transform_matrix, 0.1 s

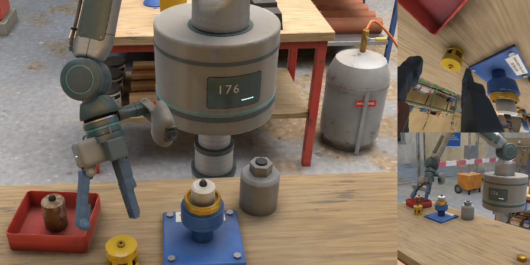R 567 -342 93, 53 16 -83, -30 95 0, 78. Camera 1311 -430 721, -82 24 -53, 28 96 0
matrix: -0.797 -0.299 0.526 0.567 -0.249 0.954 0.164 -0.342 -0.551 0.000 -0.835 0.093; gripper: 0.078

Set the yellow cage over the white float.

matrix: -0.797 -0.299 0.525 0.574 -0.249 0.954 0.165 -0.340 -0.551 0.000 -0.835 0.079; gripper: 0.070
